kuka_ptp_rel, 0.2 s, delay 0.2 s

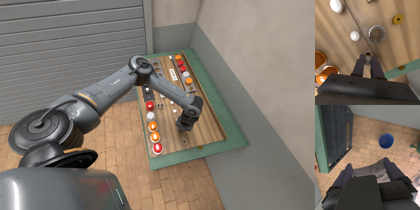R joints -35 132 16 130 -49 9 153, 363 -337 267, 0 0 -100, 0 -100 0, 94. L joints 75 30 -105 89 -67 -13 -2, 465 163 73, 0 0 -100, 49 -87 0, 23. Torso joints 596. Base. Head 55 61. Camera 197 54 831, 27 40 -87, 82 -57 0

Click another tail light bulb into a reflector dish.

R: PTP_REL {A1 0.12, A2 -0.03, A3 -0.04, A4 0.01, A5 -0.06, A6 0.07, A7 -0.04}
L: PTP_REL {A1 2.16, A2 6.13, A3 -1.47, A4 1.88, A5 0.87, A6 1.62, A7 -4.24}
L: GRIP(0.2)
